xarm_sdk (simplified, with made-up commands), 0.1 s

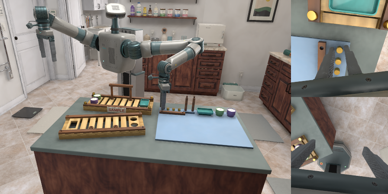R 603 1 318, 0 0 -100, 0 -100 0, 128. L 192 597 34, 0 0 -100, -66 -75 0, 26. Base. Camera 1192 1304 636, -70 -59 -40, -66 75 2
right.set_servo_cartesian([603.0, 1.3, 317.5, 179.9, 0.1, 0.0])
right.set_gripper_position(850)
left.set_servo_cartesian([192.0, 596.8, 33.6, -179.9, 0.3, -41.0])
left.set_gripper_position(173)
base.move(0.0, 0.0, 0.0)

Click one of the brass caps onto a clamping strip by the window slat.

right.set_servo_cartesian([602.8, 1.4, 317.6, 179.8, 0.1, 0.0])
left.set_servo_cartesian([192.4, 596.9, 25.5, -179.8, 0.3, -41.0])
